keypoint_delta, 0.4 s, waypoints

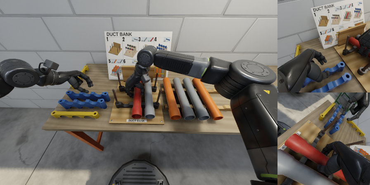R -10 399 334, 28 96 -1, -96 28 1, 37, tips 16 20 125, 24 72 125, 7 72 126, -10 43 56, -22 41 51. L -263 345 332, 44 90 -2, -4 0 -100, 29, tips 15 -25 124, 23 -69 126, 6 -69 125, -10 -40 66, -21 -39 60. Base. Head 1 39. Camera 449, 0 76 66, 100 0 0

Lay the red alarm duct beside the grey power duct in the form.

R510460501508498497492502499t499495500i500506500m500506500r500500500l501499501 L501500500499500496500500505t500501500i500500500m500499500r500500500l500500500 B500500500 E499499
